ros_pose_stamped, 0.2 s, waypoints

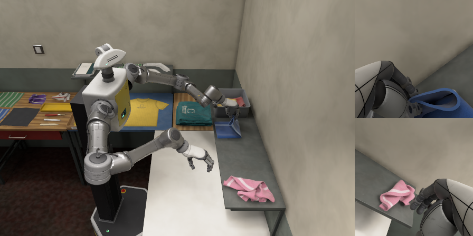R 615 -337 496, 18 0 -98, 98 1 18, 59, tips 12 13 134, 25 88 136, 6 89 135, -11 89 131. L 780 183 425, 21 2 -98, -97 -12 -21, 1, tips 18 -44 134, 24 -61 136, 7 -61 137, -11 -53 132. Base. Camera 649 -1256 1485, -13 79 -61, 99 16 0
right_pose: {position: {x: 0.6151, y: -0.3368, z: 0.4958}, orientation: {x: 0.701, y: 0.708, z: 0.062, w: 0.064}}
right_gripper: {position: 0.0588}
right_thumb: {thumb_x: 0.0125, thumb_y: 0.0133, thumb_z: 0.1339}
right_index: {index_x: 0.0245, index_y: 0.0881, index_z: 0.1356}
right_middle: {middle_x: 0.0063, middle_y: 0.0886, middle_z: 0.1352}
right_ring: {ring_x: -0.0114, ring_y: 0.0891, ring_z: 0.1313}
left_pose: {position: {x: 0.7800, y: 0.1831, z: 0.4247}, orientation: {x: -0.745, y: 0.659, z: -0.070, w: 0.077}}
left_gripper: {position: 0.0006}
left_thumb: {thumb_x: 0.0175, thumb_y: -0.0442, thumb_z: 0.1336}
left_index: {index_x: 0.0243, index_y: -0.0609, index_z: 0.1360}
left_middle: {middle_x: 0.0072, middle_y: -0.0611, middle_z: 0.1368}
left_ring: {ring_x: -0.0112, ring_y: -0.0531, ring_z: 0.1317}
base: {forward: 0.0000, left: 0.0000, turn_left: 0.000}

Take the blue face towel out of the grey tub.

right_pose: {position: {x: 0.6151, y: -0.3368, z: 0.4958}, orientation: {x: 0.701, y: 0.708, z: 0.063, w: 0.065}}
right_gripper: {position: 0.0591}
right_thumb: {thumb_x: 0.0119, thumb_y: 0.0132, thumb_z: 0.1338}
right_index: {index_x: 0.0245, index_y: 0.0883, index_z: 0.1356}
right_middle: {middle_x: 0.0062, middle_y: 0.0887, middle_z: 0.1351}
right_ring: {ring_x: -0.0114, ring_y: 0.0892, ring_z: 0.1313}
left_pose: {position: {x: 0.7694, y: 0.1812, z: 0.4170}, orientation: {x: -0.745, y: 0.654, z: -0.087, w: 0.103}}
left_gripper: {position: 0.0000}
left_thumb: {thumb_x: 0.0205, thumb_y: -0.0743, thumb_z: 0.1186}
left_index: {index_x: 0.0214, index_y: -0.0403, index_z: 0.1270}
left_middle: {middle_x: 0.0055, middle_y: -0.0490, middle_z: 0.1306}
left_ring: {ring_x: -0.0112, ring_y: -0.0530, ring_z: 0.1317}
base: {forward: 0.0002, left: 0.0000, turn_left: 0.000}
